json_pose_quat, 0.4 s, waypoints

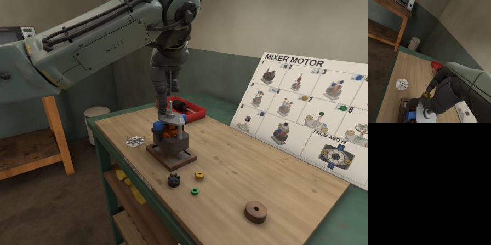R 620 158 156, 0 0 -100, 14 99 0, 8, tips 20 36 148, 21 74 151, 8 53 90, -13 49 79. Camera 524 -346 350, 27 86 -43, 96 -29 2
{"arm": {"position": [0.620, 0.158, 0.156], "rotation": [0.001, -0.071, -0.997, -0.002], "gripper": 0.008, "thumb": [0.020, 0.036, 0.148], "index": [0.021, 0.074, 0.151], "middle": [0.008, 0.053, 0.090], "ring": [-0.013, 0.049, 0.079]}}

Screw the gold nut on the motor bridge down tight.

{"arm": {"rotation": [0.001, -0.136, -0.991, -0.002], "gripper": 0.000, "thumb": [0.020, 0.044, 0.147], "index": [0.022, 0.064, 0.148], "middle": [0.008, 0.053, 0.087], "ring": [-0.013, 0.049, 0.077]}}
